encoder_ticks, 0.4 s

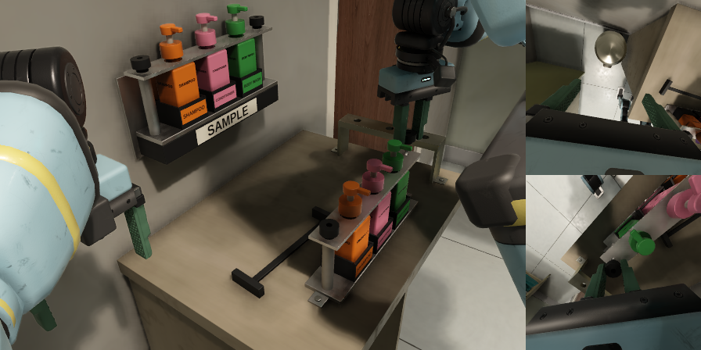R joints 131 53 -80 129 -75 100 -72, 388 -213 949, -1 0 -100, 51 86 -1, 26. L joints 140 56 -93 99 102 -101 44, 517 322 978, 0 0 -100, 0 -100 0, 110. Torso joints 327. Base. Camera 162 465 1309, 54 -65 -54, -79 -61 -6
3542,2654,1134,3517,1198,3184,1230,26,3646,2680,994,3169,3209,904,2548,110,327,0,0,2048

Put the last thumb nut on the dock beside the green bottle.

3529,2657,1130,3523,1183,3176,1231,20,3646,2679,994,3169,3209,904,2548,110,327,0,0,2048
